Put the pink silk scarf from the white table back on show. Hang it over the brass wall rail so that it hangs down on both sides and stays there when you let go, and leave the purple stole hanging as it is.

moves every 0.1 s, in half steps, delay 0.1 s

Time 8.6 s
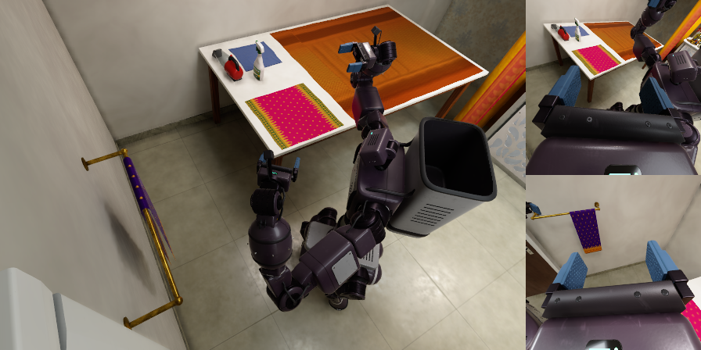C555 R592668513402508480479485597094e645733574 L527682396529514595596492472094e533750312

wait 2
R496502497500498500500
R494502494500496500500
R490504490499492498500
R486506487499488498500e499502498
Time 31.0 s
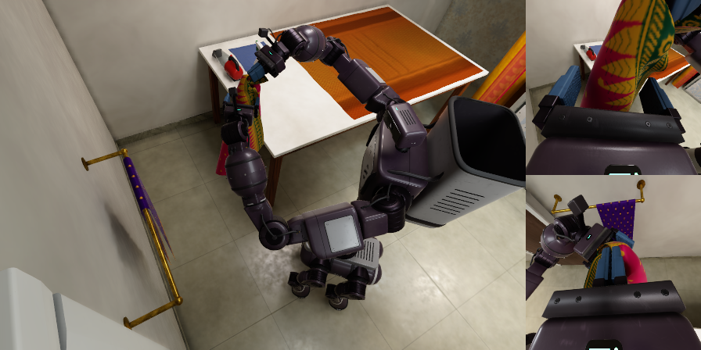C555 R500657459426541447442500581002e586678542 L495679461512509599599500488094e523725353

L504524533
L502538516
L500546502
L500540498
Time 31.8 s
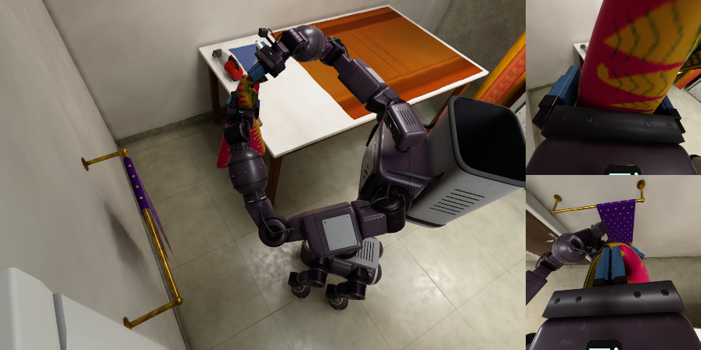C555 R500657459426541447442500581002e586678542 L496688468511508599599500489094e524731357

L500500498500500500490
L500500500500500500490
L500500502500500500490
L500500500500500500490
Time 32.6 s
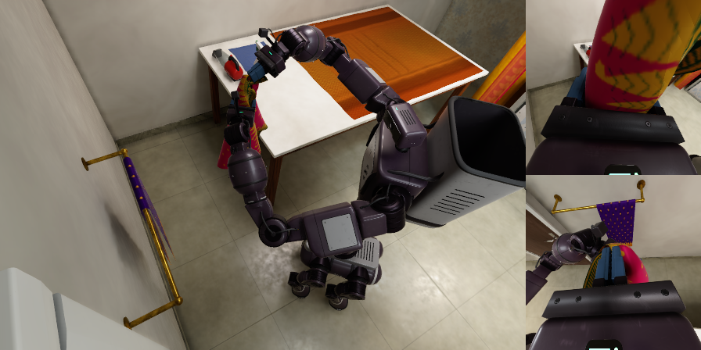C555 R500657459426541447442500581002e586678542 L496688468511508599599500489064e524731357

L500500500500500500490
L500500500500500500490
L500500500500500500490
L500500500500500500490
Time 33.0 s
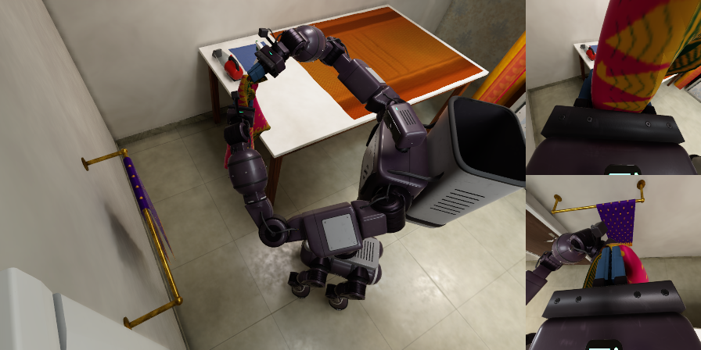C555 R500657459426541447442500581002e586678542 L496688468511508599599500489039e524731357

L500500500500500500490
L500500500500500500490
L500500500500500500490
L500500500500500500490
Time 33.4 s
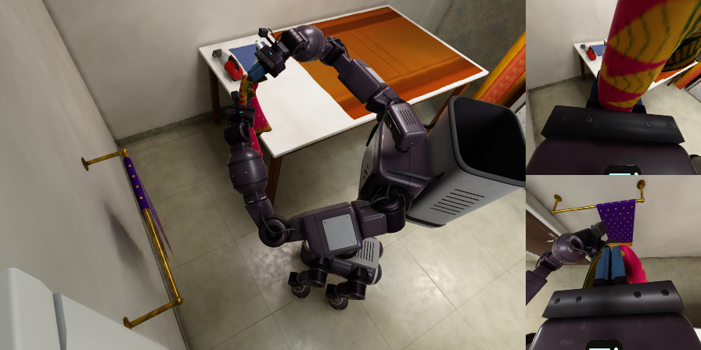C555 R500657459426541447442500581002e586678542 L496688468511508599599500489020e524731357

L500500500500500500490
L500500500500500500492
L500500500500500500493
L500500500500500500493
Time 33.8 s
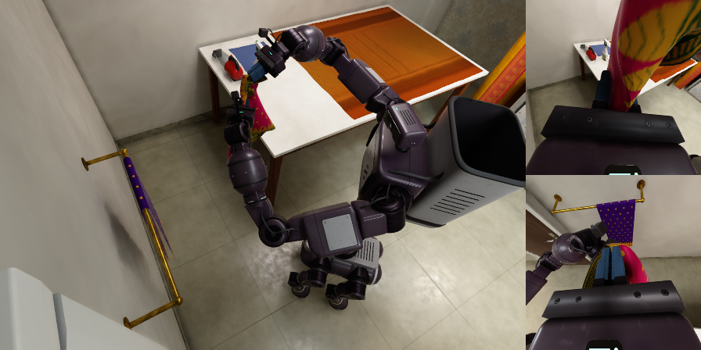C555 R500657459426541447442500581002e586678542 L496688468511508599599500489015e524731357

L500500500500500500493
hold
hold
hold
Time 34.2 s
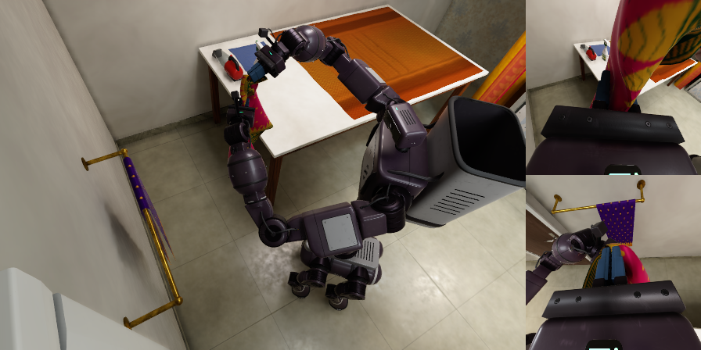C555 R500657459426541447442500581002e586678542 L496688468511508599599500489014e524731357

hold
hold
hold
hold
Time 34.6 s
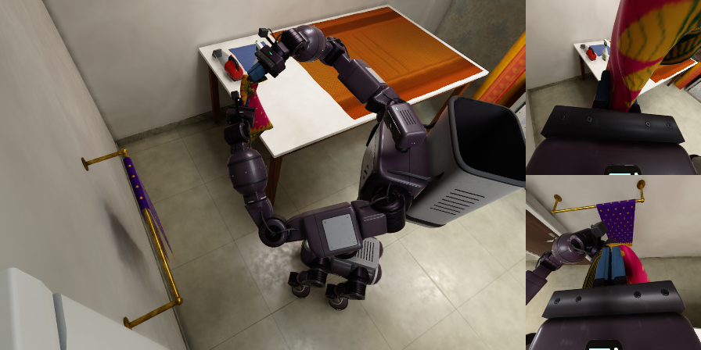C555 R500657459426541447442500581002e586678542 L496688468511508599599500489014e524731357

hold
hold
hold
hold
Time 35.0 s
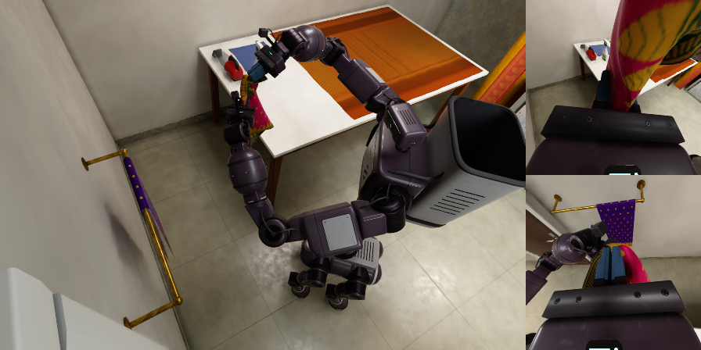C555 R500657459426541447442500581002e586678542 L496688468511508599599500489014e524731357

hold
hold
hold
hold
